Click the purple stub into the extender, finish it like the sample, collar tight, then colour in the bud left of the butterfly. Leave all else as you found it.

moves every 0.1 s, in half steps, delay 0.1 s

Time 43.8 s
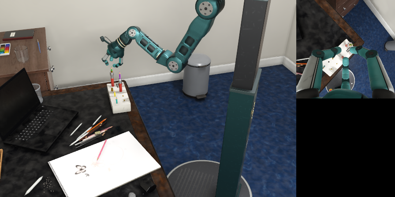C534 R445728679468586539584507554027t500478652i519511652m481511652e531707638

R487514504455586471500
R489534504459582472500
R493562503470560478500
R496586499482536488500
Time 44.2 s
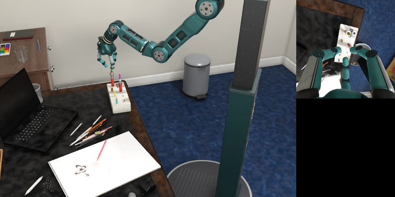C534 R443733680511599512599491487027t500478652i519511652m481511652e514695644

R500594498493518497500
R502588498
R502574498
R500554500500498502500
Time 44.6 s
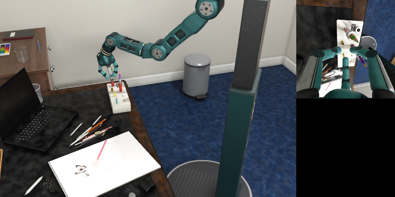C534 R444752679516599505596486476027t500478652i519511652m481511652e511693645

R500530500
hold
hold
hold
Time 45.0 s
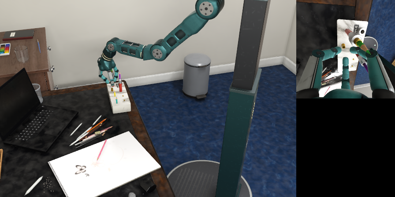C534 R444758679515599504596486476027t500478652i519511652m481511652e512693645

hold
R498514500
R498530502
R498540502
